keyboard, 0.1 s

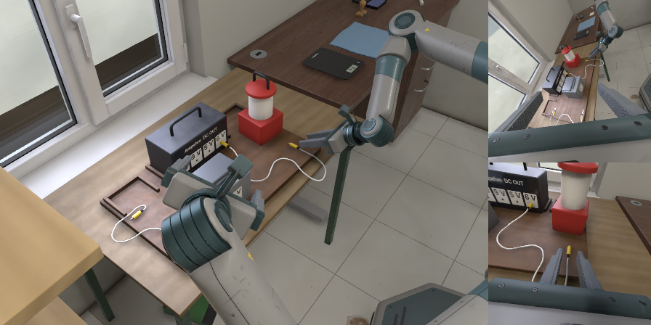R 187 917 1056, -63 57 52, 64 1 77, 32. L -51 559 539, 5 53 85, 89 36 -28, 128. Base. Camera 1741, -1 69 72, 100 2 0

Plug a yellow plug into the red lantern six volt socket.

R> a5 f5 w5
